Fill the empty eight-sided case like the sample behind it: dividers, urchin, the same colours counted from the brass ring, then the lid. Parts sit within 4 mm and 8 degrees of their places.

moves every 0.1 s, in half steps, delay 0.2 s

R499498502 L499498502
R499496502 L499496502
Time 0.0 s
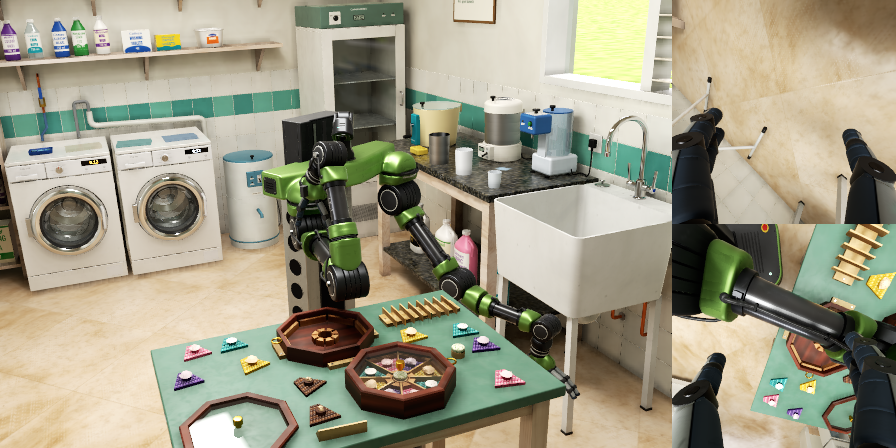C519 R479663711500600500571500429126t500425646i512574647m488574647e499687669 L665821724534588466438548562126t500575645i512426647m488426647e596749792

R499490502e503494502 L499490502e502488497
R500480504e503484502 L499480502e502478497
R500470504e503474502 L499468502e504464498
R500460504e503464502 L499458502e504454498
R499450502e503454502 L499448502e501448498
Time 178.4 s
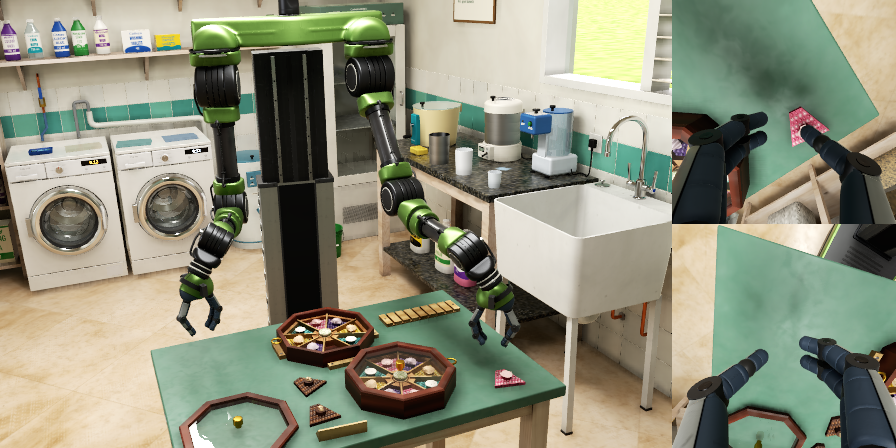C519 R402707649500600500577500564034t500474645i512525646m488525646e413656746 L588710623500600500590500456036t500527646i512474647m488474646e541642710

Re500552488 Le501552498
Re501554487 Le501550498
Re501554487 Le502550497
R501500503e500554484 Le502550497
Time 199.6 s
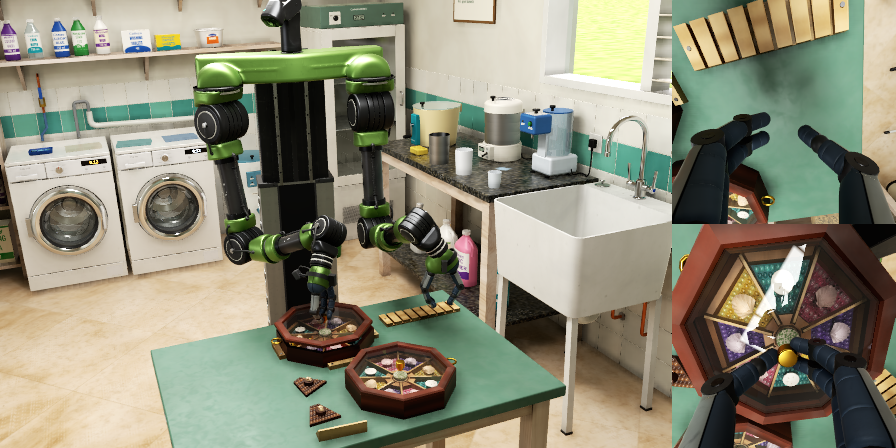C519 R482712666501600504542496590011t500487644i512515646m488514646e424682731 L564708675500600500600500503030t500524645i512477646m488477646e524682752

R498514503
R499512502
R499512502
R499510502
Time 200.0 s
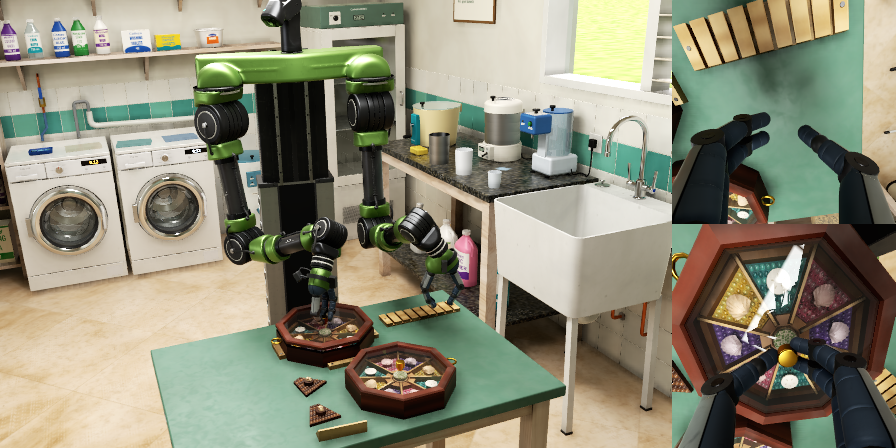C519 R482714667502600505544495590011t500487644i512515646m488514646e424682731 L564708675500600500600500503030t500524645i512477646m488477646e524682752

R499506502
R499502502
hold
Rt500517492i500482492m500484493
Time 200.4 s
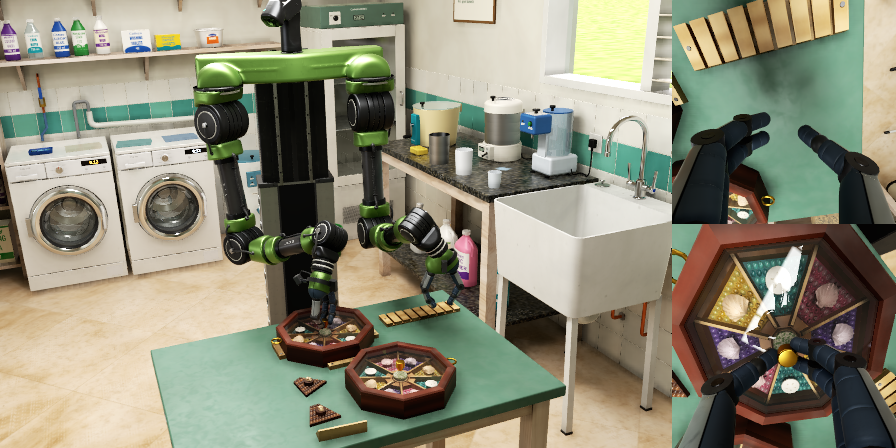C519 R482716667502600505544495590011t500487644i512515646m488514646e423682731 L564708675500600500600500503030t500524645i512477646m488477646e524682752

R499500502
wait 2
R499502502t500508497i500491497m500492497
Rt500500501i500499500m500499500
Rt500499500i500501500m500501500
Rt500498500i500503500m500503500
Rt500497499i500504500m500504500
Rt500494500i500505500m500506500
Rt500494500i500504500
Rt500495501i500502500
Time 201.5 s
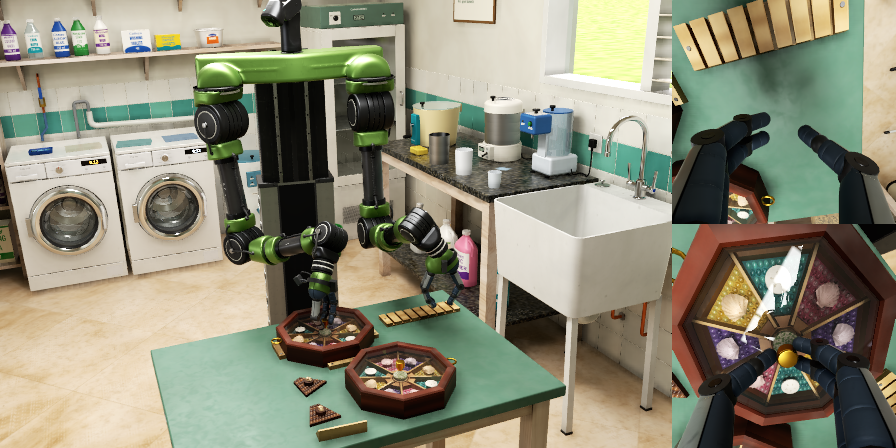C519 R482716667502600505544495590017t500484645i512519647m488517646e423682731 L564708675500600500600500503030t500524645i512477646m488477646e524682752

Rt500496501
Rt500496501
R499490502497500501500
R499474502492500502500
R489456503491500504500t500490500i500509500m500508500
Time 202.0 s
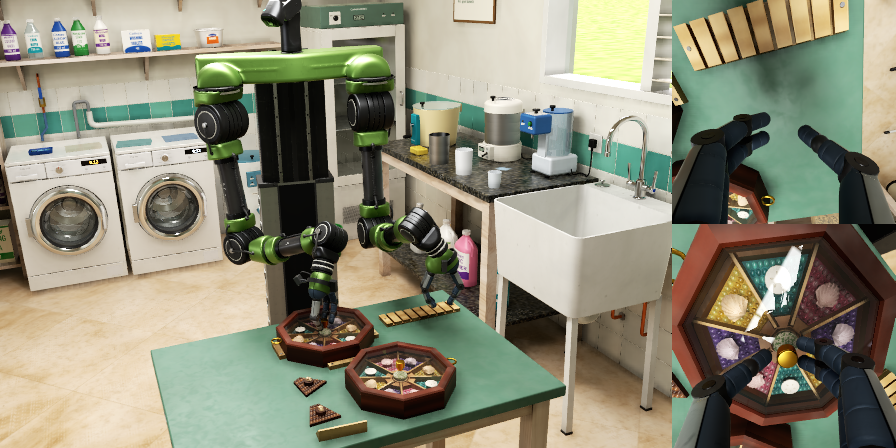C519 R482716667502600505544495590027t500478645i512522647m488522646e423682731 L564707675500600500600500503030t500524645i512477646m488477646e524682752

R472444504t500485500i500516500m500516500
R441446505
R411460506
R389474507
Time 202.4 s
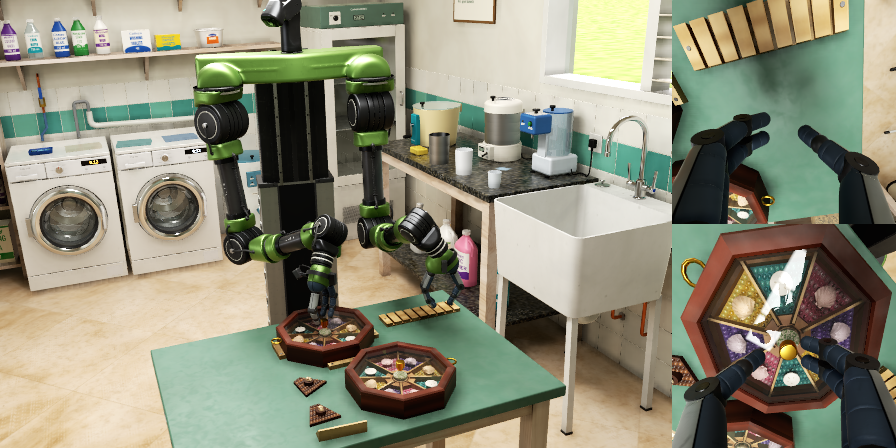C519 R481712667500600501544499590039t500471646i512526647m488526647e423682732 L564708675500600500600500503030t500524645i512477646m488477646e524682752

R378482507
R376484506
R376484506
R382484507
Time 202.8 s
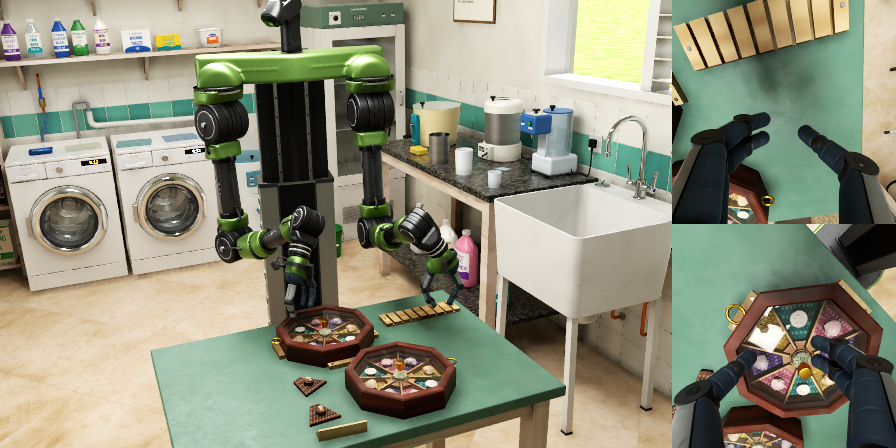C519 R464705668500600501544499590060t500461646i512537647m488538646e414683738 L564708675500600500600500503030t500524645i512477646m488477646e524682752

R391486508
R408488506
R428492504
R451494504
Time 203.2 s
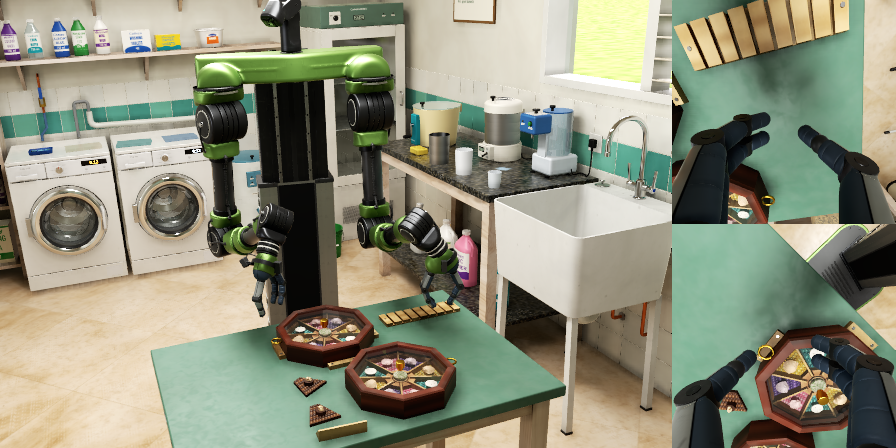C519 R444702668500600501544499590060t500461646i512538647m488538646e407682748 L564707675500600500600500503030t500524645i512477646m488477646e524682752

L499500502
hold
hold
hold
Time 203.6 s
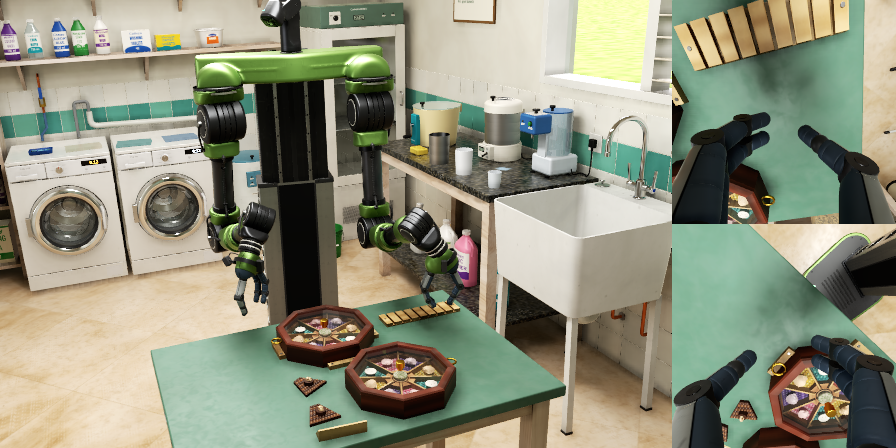C519 R434701669500600501544499590060t500461646i512538647m488538646e406681754 L564707675500600500600500503030t500524645i512477646m488477646e524682752

hold
hold
hold
hold
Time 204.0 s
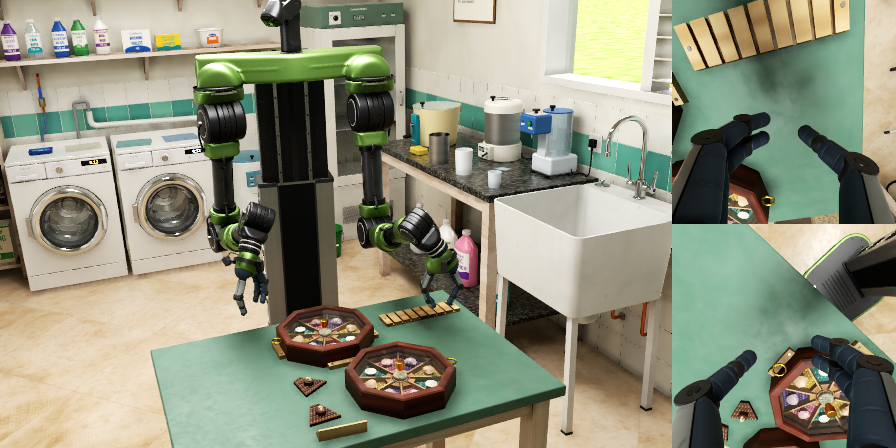C519 R434701669500600501544499590060t500461646i512538647m488538646e406681754 L564708675500600500600500503030t500524645i512477646m488477646e524682752

hold
hold
hold
hold
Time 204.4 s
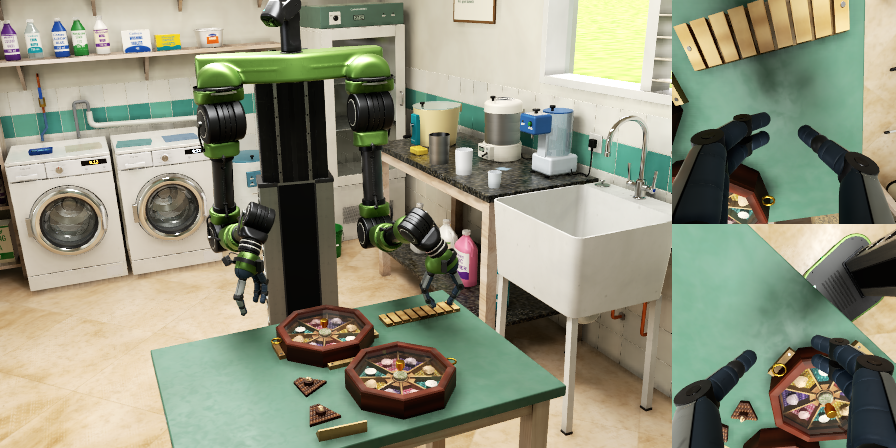C519 R434701669500600501544499590060t500461646i512538647m488538646e406681754 L564708675500600500600500503030t500524645i512477646m488477646e524682752

done
